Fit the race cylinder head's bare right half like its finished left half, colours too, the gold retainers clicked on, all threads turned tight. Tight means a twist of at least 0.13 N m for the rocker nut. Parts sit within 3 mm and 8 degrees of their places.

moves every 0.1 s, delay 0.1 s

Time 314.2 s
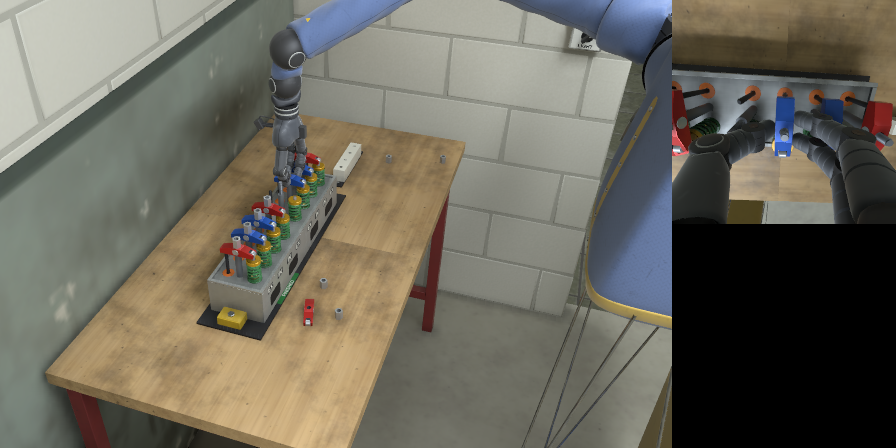C537 R470746635500600502533498594018t500479676i515520678m485520678e567612655

Ri500502500m500502500
Rt500499500i500502500m500502500
R501498499
hold
hold
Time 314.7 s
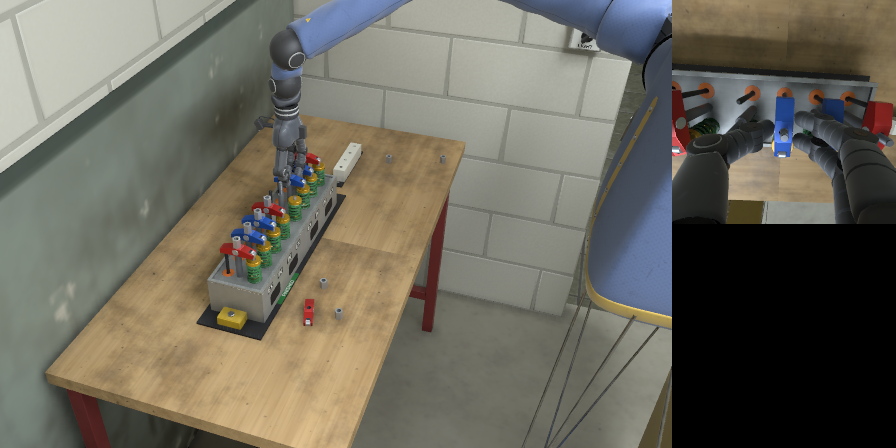C537 R470747635500600502533498594023t500477676i515522678m485522678e567612655

R501488499t500498500i500502500m500502500
R501477497t500496500i500504500m500504500
R503468485500504500500t500496500
R506468470500510500500t500497500i500503500
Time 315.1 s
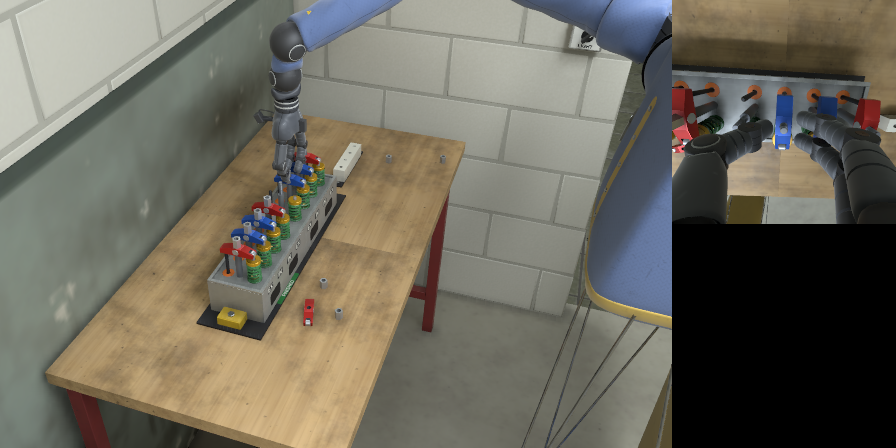C537 R470742635499600502534498594026t500475676i515524678m485524678e568609655

R508480457500514500500t500498500e495494493
R510497448500517499500
R511508444500520499500
R510513446499522499500
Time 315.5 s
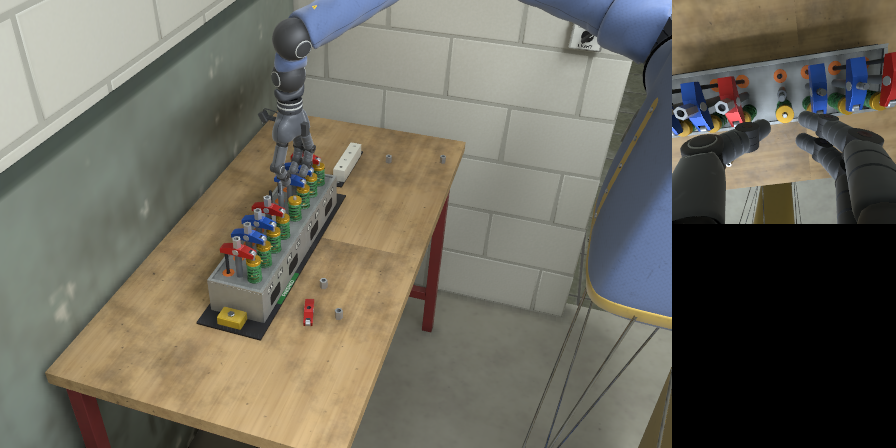C537 R474735615499600502555498584032t500472676i515527678m485526678e568605653

R511516447499523500500
R511518448499524500500
R511520448499526500500
R510522448500526500500e482525482
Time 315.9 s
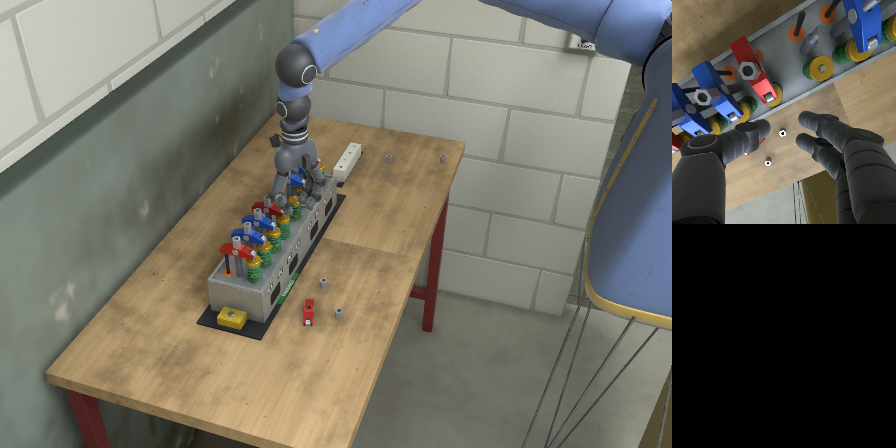C537 R478743593500600501581499559032t500472676i515527678m485526678e562614649

R510523450500525500500
R510526450499524500500
R510530452499523500500
R509531456500521500500
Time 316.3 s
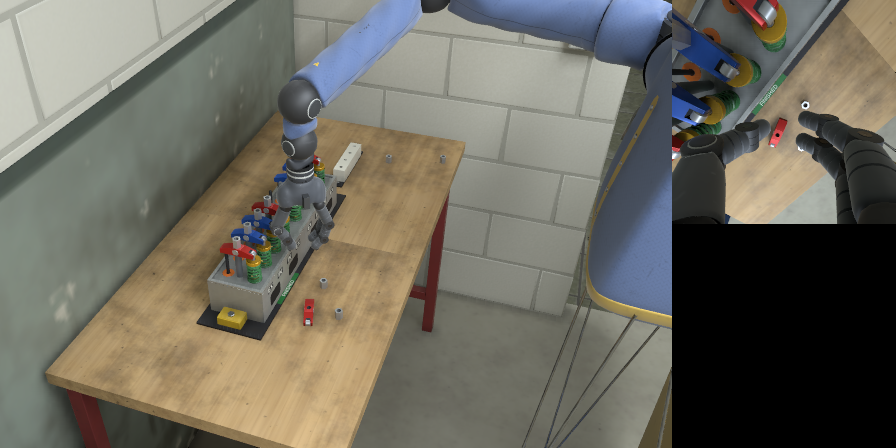C537 R481753574500600501596500529032t500472676i515527678m485526678e554625641

R508534460500518500500
R507536465500515500500
R505531476500511501500
R503522488500506501500e497517492
